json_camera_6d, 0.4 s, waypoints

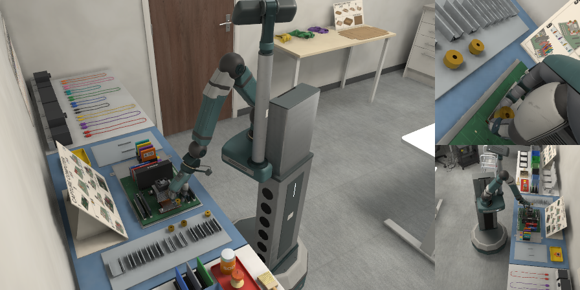R -160 234 1449, 0 82 57, -79 35 -50, 6, tips 16 34 124, 16 66 126, 7 44 74. Base. Camera 1064, -1 -82 -57
{"arm": {"position": [-0.160, 0.234, 1.449], "rotation": [0.612, 0.445, -0.654, -0.791, 0.348, -0.503], "gripper": 0.006, "thumb": [0.016, 0.034, 0.124], "index": [0.016, 0.066, 0.126], "middle": [0.007, 0.044, 0.074]}, "base": [0.000, 0.000, 0.000]}

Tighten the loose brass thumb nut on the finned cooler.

{"arm": {"position": [-0.176, 0.232, 1.456], "rotation": [0.588, 0.455, -0.669, -0.809, 0.334, -0.483], "gripper": 0.006, "thumb": [0.015, 0.031, 0.124], "index": [0.015, 0.060, 0.125], "middle": [0.007, 0.044, 0.074]}, "base": [0.000, 0.000, -0.001]}
